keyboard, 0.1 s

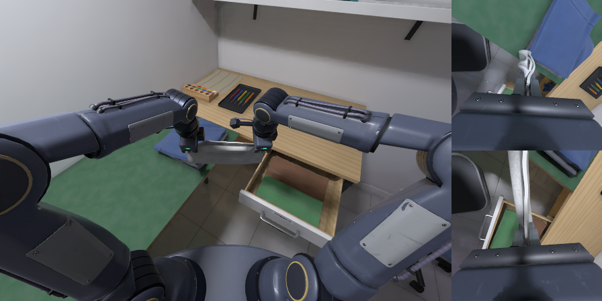R 113 450 405, 1 97 26, -1 -26 97, 9. L -112 450 405, 0 97 26, -1 -26 97, 9. Base. Head 0 49. Camera 1461, 0 75 66, 100 0 0

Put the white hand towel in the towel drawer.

R> x4 L> x4 B -4 -4 -3.3
